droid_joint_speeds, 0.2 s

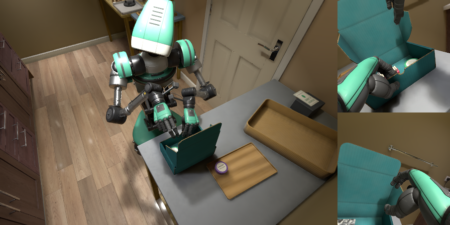R joints 75 22 -35 113 9 -87 58, 655 -78 1047, 60 21 -77, 80 -24 55, 50, tips 15 14 124, 24 80 126, 6 80 125, -10 40 66, -22 39 60. L joints 57 21 -38 119 19 -82 51, 586 3 894, 28 -33 -90, -95 6 -32, 0, tips 17 -40 123, 23 -54 125, 5 -49 123, -10 -44 56, -22 -41 51. Torso joints 128. Base. Camera 1066 -240 1693, -62 21 -76, 34 94 -2

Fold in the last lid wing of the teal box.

[0.00, 0.00, 0.00, 0.00, 0.00, 0.00, 0.00, 0.47, 0.000, 0.000, 0.000, 0.000, 0.000, 0.000, 0.000, 0.000, 0.000, 0.000, 0.000, 0.000, 0.000, 0.000, 0.000, 0.03, -0.01, 0.01, -0.03, 0.02, 0.00, -0.01, 1.00, 0.000, 0.000, 0.000, 0.000, 0.000, 0.000, 0.000, 0.000, 0.000, 0.000, 0.000, 0.000, 0.000, 0.000, 0.000, 0.000, 0.000, 0.000, 0.00]
